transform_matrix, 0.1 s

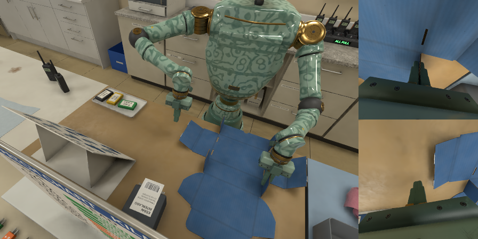R 436 -234 86, 24 -2 -97, 5 100 -1, 0. L 600 194 31, 34 -6 -94, 14 99 -1, 2. Base. Camera 1026 -59 717, -67 -18 -72, -30 95 4
right matrix: -0.969 0.055 0.241 0.436 0.051 0.998 -0.021 -0.234 -0.242 -0.008 -0.970 0.086; gripper: 0.000
left matrix: -0.929 0.140 0.342 0.600 0.128 0.990 -0.058 0.194 -0.347 -0.010 -0.938 0.031; gripper: 0.002
base: 0.000 0.000 0.000

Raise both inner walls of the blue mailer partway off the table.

right matrix: -0.969 0.056 0.240 0.430 0.052 0.998 -0.022 -0.256 -0.241 -0.009 -0.970 0.079
left matrix: -0.930 0.132 0.342 0.587 0.120 0.991 -0.055 0.166 -0.347 -0.010 -0.938 0.031; gripper: 0.000
